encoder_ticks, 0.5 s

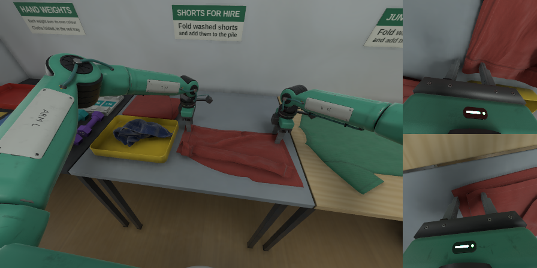R joints 92 32 -107 70 -82 76 -55, 724 -246 817, 0 1 -100, -100 -2 0, 54. L joints 101 18 -125 65 -66 66 -50, 736 159 819, 0 0 -100, -100 -2 0, 48. Torso joints 546. Base. Head 9 43. Camera 138 12 1342, 72 11 -69, 15 -99 0
3099,2411,831,2842,1112,2911,1426,54,3195,2255,626,2787,1299,2805,1477,48,546,0,0,2048,2145,2539

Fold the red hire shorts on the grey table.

3092,2396,833,2810,1128,2934,1407,47,3178,2241,636,2743,1323,2844,1447,42,546,0,0,2048,2145,2539
